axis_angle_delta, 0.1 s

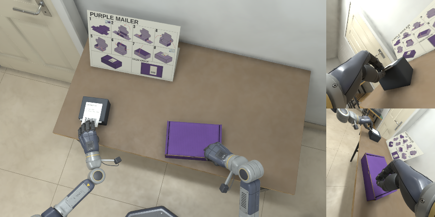R 377 -325 937, 11 9 -99, 76 63 14, 0, tips 14 39 124, 21 48 125, 4 49 125, -13 51 122, -28 53 110. L 627 146 861, 85 4 -52, -52 -2 -85, 0, tips 15 -39 124, 20 -52 125, 4 -54 125, -13 -52 122, -27 -51 109. Base. Camera 178 -110 2279, 31 -5 -95, -17 -99 -1

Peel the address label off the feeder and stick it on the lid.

right position: 0.0 0.0 0.0; rotation: 1.00 0.04 0.01 0.1; gripper: 0.1; thumb: 0.1 0.3 -0.1; index: 0.1 0.1 0.0; middle: 0.0 0.0 -0.1; little: 0.0 0.0 -0.1
left position: 0.3 -0.1 1.1; rotation: -0.63 0.77 0.03 0.5; gripper: 0.0; thumb: 0.1 -1.4 -0.6; index: 0.0 0.7 -0.3; middle: 0.0 0.5 -0.3; ring: 0.1 0.5 -0.2; little: 0.0 0.0 0.0
base: 0.0 0.0 0.0
